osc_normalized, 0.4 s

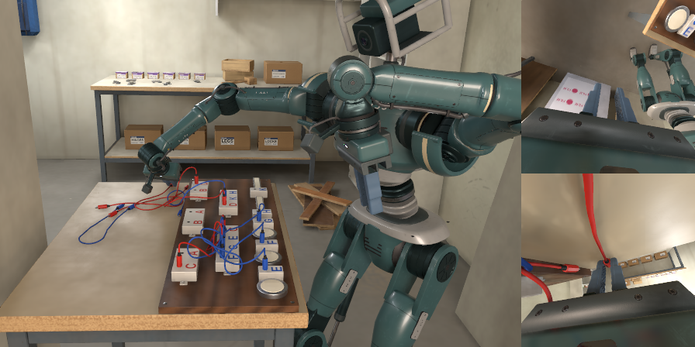R 364 -612 875, -53 -52 -67, 71 -71 0, 11. L 412 333 1142, -24 11 -97, -39 -92 -1, 26. Base. Camera 976 848 1432, -53 -79 -31, -84 55 3

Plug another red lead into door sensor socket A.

[0.016, 0.015, 0.250, 0.014, -0.024, 0.000, 0.87, 0.000, 0.000, 0.000, 0.000, 0.000, 0.000, 0.53, 0.000, 0.000, 0.000]
